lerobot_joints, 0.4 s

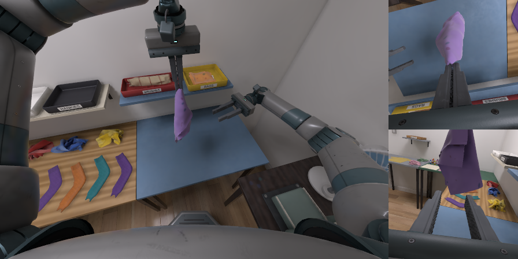R joints 56 38 -61 74 146 -86 -91, 577 -115 353, -42 90 -13, 91 42 -1, 45. L joints 109 24 -81 109 105 -99 -81, 524 51 545, 10 0 -99, -19 98 -2, 2. Torso joints 869. Base. Head 0 52. Camera 133 -1 807, 62 0 -79, 0 -100 0
{"right_j1.pos": 55.7, "right_j2.pos": 38.5, "right_j3.pos": -61.1, "right_j4.pos": 73.8, "right_j5.pos": 145.6, "right_j6.pos": -85.5, "right_j7.pos": -91.3, "right_grip.pos": 35, "left_j1.pos": 108.6, "left_j2.pos": 23.6, "left_j3.pos": -81.1, "left_j4.pos": 109.2, "left_j5.pos": 105.5, "left_j6.pos": -99.2, "left_j7.pos": -81.4, "left_grip.pos": 1, "t1.pos": 869.0, "forward.pos": 0.0, "left.pos": 0.0, "turn_left.pos": 0.0, "pan.pos": -0.1, "tilt.pos": 51.7}

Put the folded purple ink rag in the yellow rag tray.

{"right_j1.pos": 54.8, "right_j2.pos": 37.0, "right_j3.pos": -60.9, "right_j4.pos": 74.3, "right_j5.pos": 145.7, "right_j6.pos": -84.5, "right_j7.pos": -91.2, "right_grip.pos": 35, "left_j1.pos": 105.2, "left_j2.pos": 25.2, "left_j3.pos": -80.3, "left_j4.pos": 110.9, "left_j5.pos": 107.7, "left_j6.pos": -99.6, "left_j7.pos": -92.5, "left_grip.pos": 0, "t1.pos": 867.8, "forward.pos": 0.1, "left.pos": 0.0, "turn_left.pos": 0.0, "pan.pos": -0.1, "tilt.pos": 51.6}
